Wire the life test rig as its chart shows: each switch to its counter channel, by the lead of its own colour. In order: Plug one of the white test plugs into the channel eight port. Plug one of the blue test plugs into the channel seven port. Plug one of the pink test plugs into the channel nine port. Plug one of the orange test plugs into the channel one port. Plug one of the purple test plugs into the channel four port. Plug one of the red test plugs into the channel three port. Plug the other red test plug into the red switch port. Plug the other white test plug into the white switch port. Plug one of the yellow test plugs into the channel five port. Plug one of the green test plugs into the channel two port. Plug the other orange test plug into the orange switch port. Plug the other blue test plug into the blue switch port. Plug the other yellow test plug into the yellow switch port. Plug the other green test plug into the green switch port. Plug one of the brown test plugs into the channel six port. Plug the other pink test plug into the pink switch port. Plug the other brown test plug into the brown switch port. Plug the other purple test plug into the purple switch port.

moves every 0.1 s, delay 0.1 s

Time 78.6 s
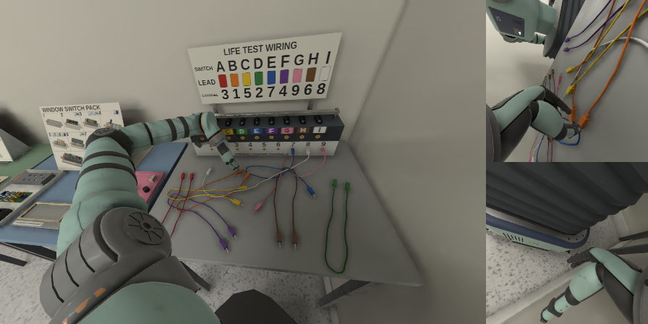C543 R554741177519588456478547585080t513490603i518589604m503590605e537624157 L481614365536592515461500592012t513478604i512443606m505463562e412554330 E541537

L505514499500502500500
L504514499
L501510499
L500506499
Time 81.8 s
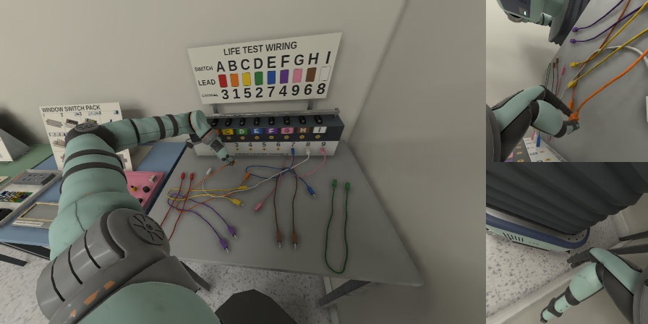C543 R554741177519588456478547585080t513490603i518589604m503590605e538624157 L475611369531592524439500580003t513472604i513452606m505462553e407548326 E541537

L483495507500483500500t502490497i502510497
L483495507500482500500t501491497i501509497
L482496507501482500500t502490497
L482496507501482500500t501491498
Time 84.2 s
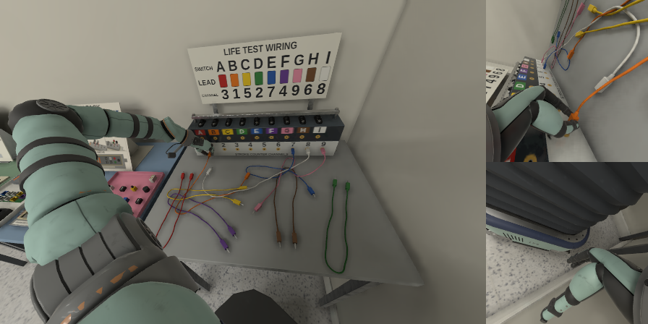C543 R554741177519588456478547585080t513490603i518589604m503590605e538624157 L452613387503591540400499510002t513472604i513452606m505462553e404531319 E541537

L501498503
L501498502
hold
L500498500
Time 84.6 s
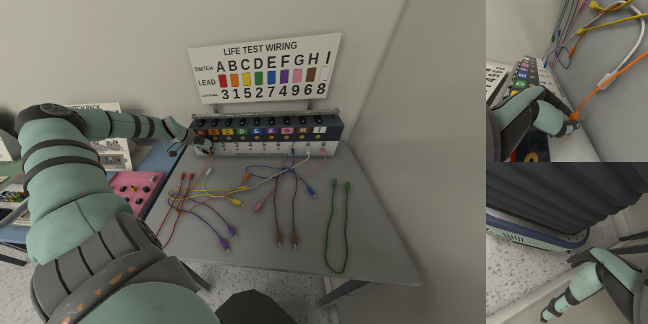C543 R554741177519588456478547585080t513490603i518589604m503590605e538624157 L452613389503591540400500510002t513472604i513452606m505462553e404533319 E541537

Lt501489497i502511496
Lt501488496i502512495
Lt501483494i503517493
L499498500501501500500t503472487i506526485m500501501
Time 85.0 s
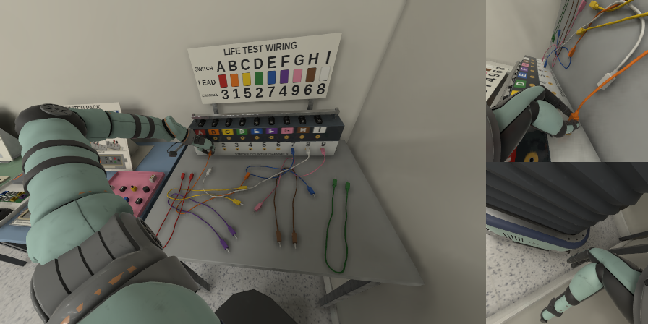C543 R554741177519588456478547585080t513490603i518589604m503590605e538624157 L452613389504591540400500510002t513472604i513453605m505462553e404534319 E541537

L498499501502501499500t505463478i508535476
L499499504i508535475m500501500
L499499506m500500499
L499499508t505464478i508535475
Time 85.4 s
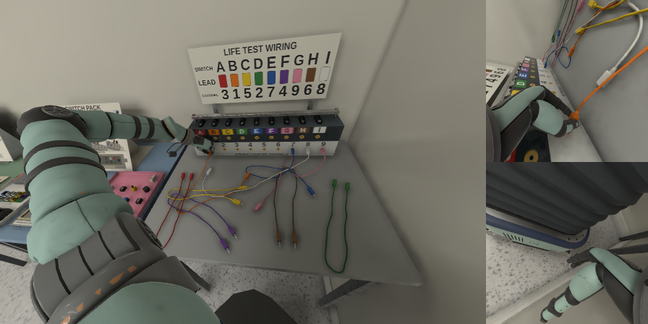C543 R554742177519588456478547585080t513490603i518589604m503590605e538624157 L452613390505591542401500511000t513470604i514453605m505463554e403534320 E541537

L500500509
L499500511
L499500512501500501500
L499501511
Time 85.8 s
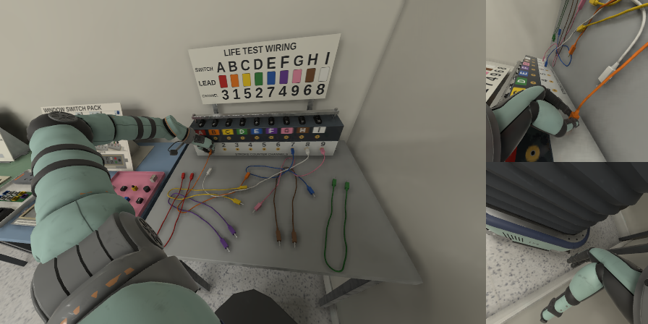C543 R554742178519588456478547585080t513490603i518589604m503590605e537624158 L452613393505591542401500511000t514470604i514452605m505463553e403538322 E541537

hold
L500500504
L501499502
L501499502
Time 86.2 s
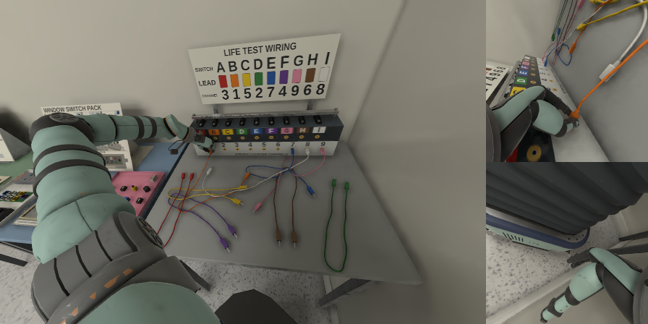C543 R554742178519588456478547585080t513490603i518589604m503590605e537624158 L452613393504591542401500511000t515470603i514452605m505463553e403539322 E541537

hold
hold
L500499500
L500499497
hold
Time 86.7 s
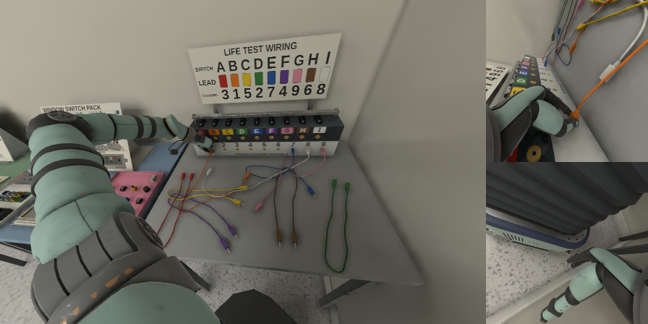C543 R554742177519588456478547585080t513490603i518589604m503590605e538624157 L452613392504591542401500511000t514470603i514452605m505463553e403537321 E541537

Lt504473487i506529483
Lt501490497i502511496
Lt501500500i500499500
L500498499t501501500
